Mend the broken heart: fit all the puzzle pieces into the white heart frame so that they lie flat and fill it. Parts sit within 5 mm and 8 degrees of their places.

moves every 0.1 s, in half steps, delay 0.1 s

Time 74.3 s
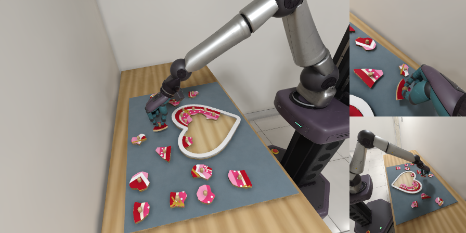C540 R472620386500600500401500490001t515534624i516556626m507544566r490541559l479541553e572525402

R617500413500560500500e595474376
R613500415502558501500e591486390
R606502423502556501500
R588506435503548499500
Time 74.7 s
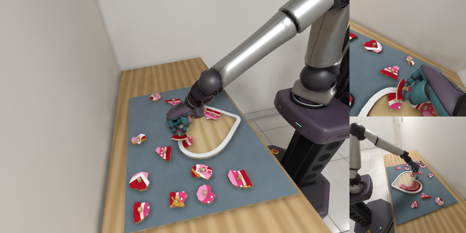C540 R494621369499600499404499529002t515534624i516556626m507545564r490541558l479541553e594518377

R566518452503536499500
R542526472503522499500
R520526487
R508520498
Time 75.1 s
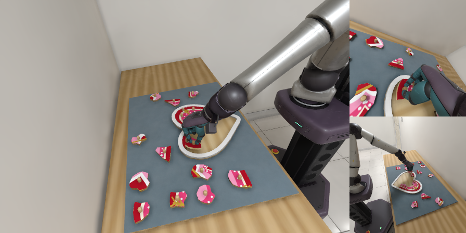C540 R503624363498600500410499544002t515534624i516556626m507545564r490541558l479541552e600520368

hold
hold
hold
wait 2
Rt503509498r499501500
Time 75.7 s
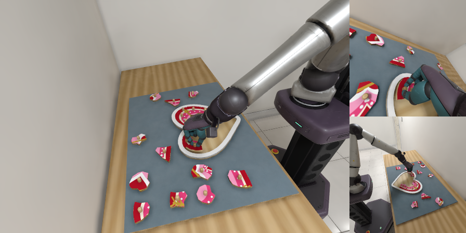C540 R503626362499600500411499545002t515534624i516556626m507545564r490541558l479541552e599521366

hold
hold
hold
hold
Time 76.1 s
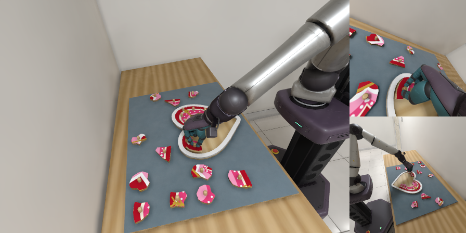C540 R503626362499600500411499545002t516534625i516556626m507545564r490542558l478541553e599521366

hold
R501498503
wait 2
R501500503498502499500
R501502503498502496500
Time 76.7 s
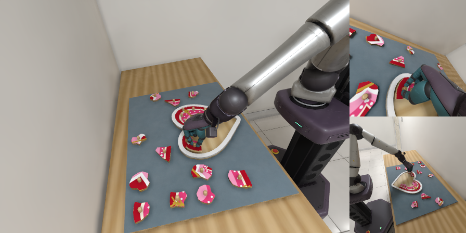C540 R503626363499600500411499545002t516534625i516556626m507545564r490542558l478541553e599521366

R501506503
R501508503
R502512504
R501512503
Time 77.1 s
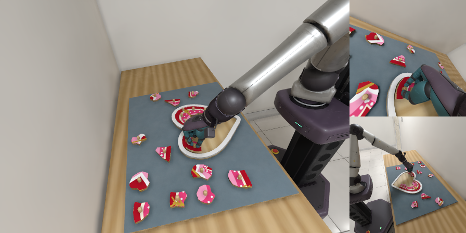C540 R503627363501600500411501545002t516534625i516556626m507545564r490542558l478541553e598522366

R499510502500504500500
R493504500500508500500
R494502501
R497502501
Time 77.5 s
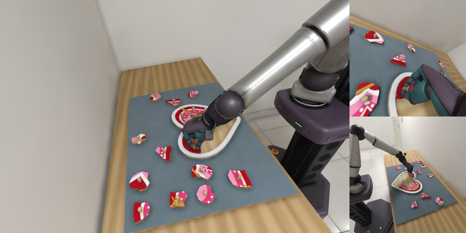C540 R502629362501600500412501548002t516534625i516556626m507545564r490542558l478541553e597523365

hold
hold
hold
R501498503t501507498i501493498
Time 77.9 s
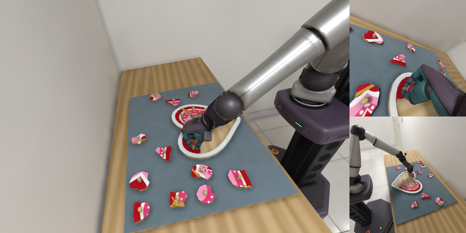C540 R502629362501600500413501549002t516533625i516556626m507545564r490542558l478541553e596523364

R501496503t500502499i500498499
R501494503t500499500i500501500
R502492501t500497500i500503500
R502484501t500495500i499505500
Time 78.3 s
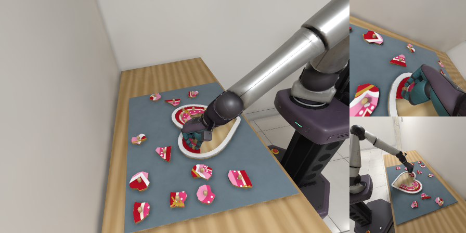C540 R502629362501600500413501548004t516532625i516558626m507545564r490542558l478541553e596523365

R500476500t500490500i499512499m500500502r500500502l500498502
R490466489499496502500t499495500i499509499m500497505l500499504
R477464473500488500500m500498505r500499506
R452470441500474500500t500502500i500501500m500500503l500500503
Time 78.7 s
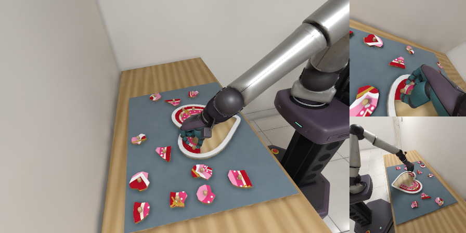C540 R501625361500600500412500547016t516525625i515568625m507543568r490542560l478540555e597522366

R429480414500464500500m500500502r500499504
R413490395499456502500t500501500i500499500m500500502r500500502l500500502
R407496389499454502500m500499503r500500502
R407498389499452502500m500500502l501500501
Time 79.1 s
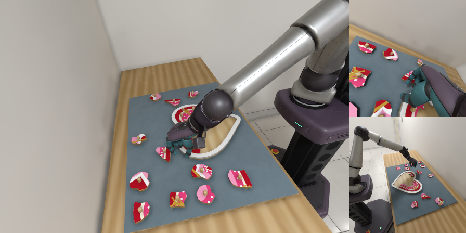C540 R488621346500600500404500527014t515526625i515568626m507543571r490541565l478540558e590525366

R407498389499454502500m500500502
R407498389499454502500l501499501
R409498390497454501500m499501502
R415500399497456501500
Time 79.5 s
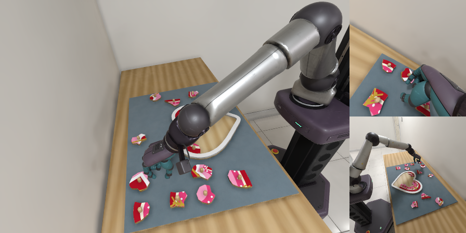C540 R470621323500600501400501496014t515526625i515568625m507543573r490541566l479539559e572539366

R425504412497462501500
R445514434499472502500
R464522456499480502500
R482524479
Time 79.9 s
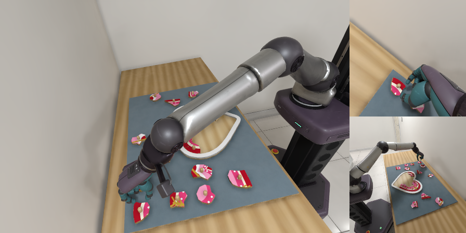C540 R460623311501600501403501478014t515526625i515568625m506543574r490541566l479539559e561552365

R493520493
hold
hold
hold
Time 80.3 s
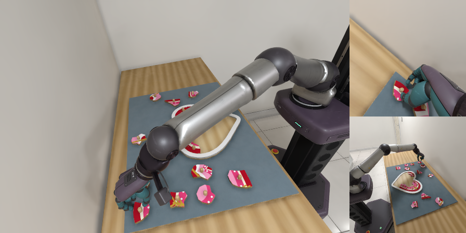C540 R458626309500600500403500475014t515526625i515568625m506543574r490541566l479539560e558558364

hold
R503498502
hold
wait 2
R502514501t500507500i500495500
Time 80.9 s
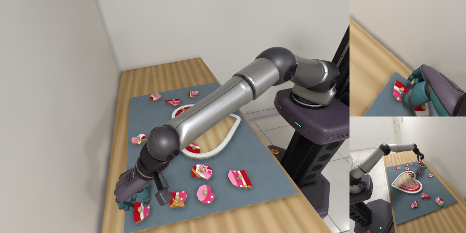C540 R458626309500600500403500475014t515526625i515568625m506543574r490541566l479539560e558557364

R503528499
R504530500i500495500
R503516502t499506500i500494500
Rt499506500i500495500
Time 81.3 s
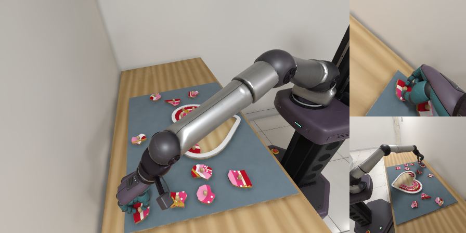C540 R458630308500600500403500475005t516533625i516563626m506543574r490541566l479539560e558559364

R501498503t500506500i501494500
Rt500503499i500497499
R502498501t501507497i501493497m500500498r500500499l500500499
R502488501t501509497i501492497m500500497r500500497l501500497
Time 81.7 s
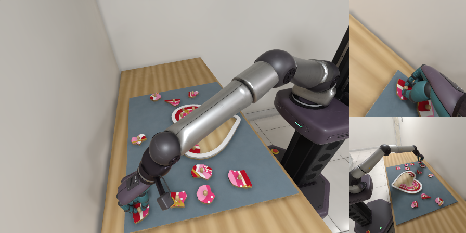C540 R458631308500600500403500475001t515536625i516559626m506544574r490541566l479539559e558559364

R504472505500498500500i501492498
R511450512500490500500t501509497m500500497r500500497l501500497
R524438525500480500500m500500497r500500497l500500498
R547448549498460499500m500500497l500500498
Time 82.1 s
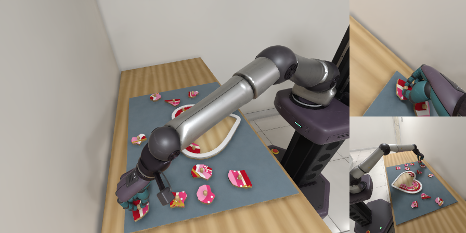C540 R459626309500600500404500472000t515536625i516559626m506544571r490540563l479539556e559556365

R569468570498442499500m500500497r500500497l500500498
R585486582498428499500
R589494583499422502500m500500497r500501498l500501498
R589496583499422502500
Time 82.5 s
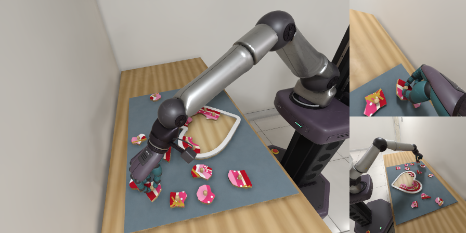C540 R470621321501600500419500441000t515536624i516559626m506544568r490540559l479539554e561541382

R591498584498422499500
R590496586498422499500i501491497m500501498r500501499l500501499
R590496586498420499500
R587496586498422499500
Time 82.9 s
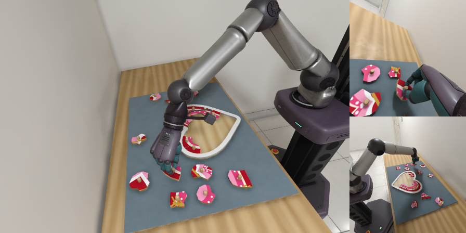C540 R486620335500600500455500411001t515536624i516559626m506545565r490542558l478541552e561535408

R589498587498422499500e505524612
R589498587498422499500e506526599
R587500586498422499500e507524585
R580502579498428499500
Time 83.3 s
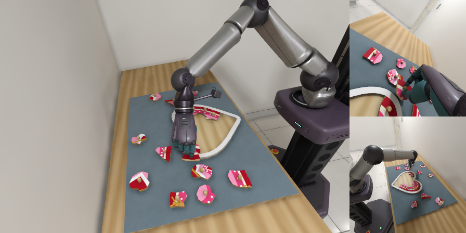C540 R501620350499600500500500400001t515536625i516559626m506545564r490542558l478541552e562537428

R572506569499436497500
R555514551499452497500
R539524536499468497500
R519526519499484497500
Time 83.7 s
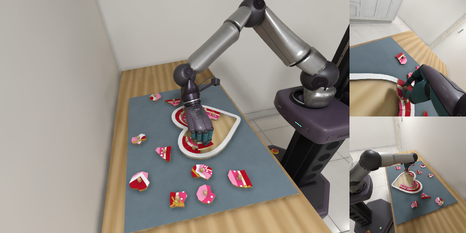C540 R512622361500600499535499406001t515536625i516559626m506545564r490542558l478541552e564540438

R509522508
R503514502
hold
hold
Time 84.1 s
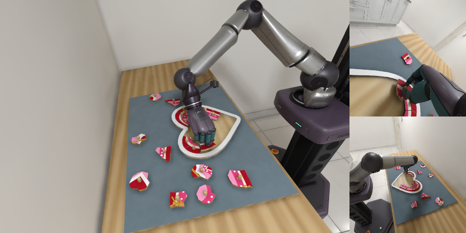C540 R514625363501600499540498408001t515536625i516559626m506545564r490542558l478541552e563542440

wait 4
R503502502503504502500
R503504502506506502500
R503508502506506502500
R503508499
